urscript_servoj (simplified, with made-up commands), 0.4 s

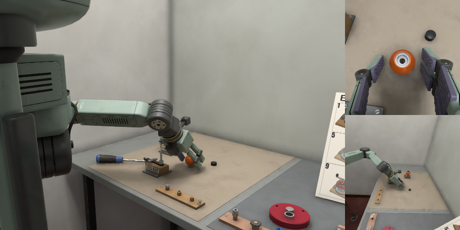R joints -61 89 91 128 129 72 -69, 767 -33 31, 66 -5 -75, -7 -100 0, 62. Torso joints 586. Camera -93 -492 409, 83 51 -22, 52 -85 0
servoj([-1.0615, 1.5567, 1.5845, 2.2324, 2.2555, 1.2641, -1.2061])
rq_move(123)
set_torso([0.586])

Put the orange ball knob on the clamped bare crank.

servoj([-1.0600, 1.5566, 1.5843, 2.2327, 2.2571, 1.2687, -1.2119])
rq_move(191)
